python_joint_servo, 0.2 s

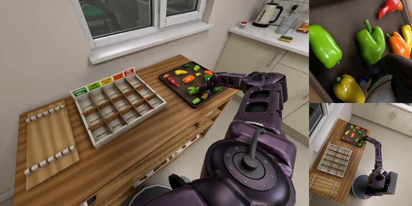R joints 77 80 -115 57 111 -29 -41, 385 -640 23, -21 -34 -92, 97 6 -24, 22, tips 12 15 104, 13 63 105, 5 37 63, -8 34 56, -18 33 51. Torso joints 685. Base. Head -34 49. Camera 115 -48 583, 54 -37 -75, -56 -83 0
arm.servo_j([1.345, 1.396, -2.010, 0.987, 1.930, -0.506, -0.712])
arm.gripper.move(0.022)
arm.move_thumb(0.012, 0.015, 0.104)
arm.move_index(0.013, 0.063, 0.105)
arm.move_middle(0.005, 0.037, 0.063)
arm.move_ring(-0.008, 0.034, 0.056)
arm.move_little(-0.018, 0.033, 0.051)
torso.move(0.685)
base.move(0.000, 0.000, 0.000)
head.move(-0.600, 0.851)

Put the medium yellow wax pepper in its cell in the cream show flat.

arm.servo_j([1.352, 1.401, -2.013, 0.999, 1.913, -0.507, -0.697])
arm.move_index(0.012, 0.063, 0.105)
arm.move_ring(-0.008, 0.033, 0.055)
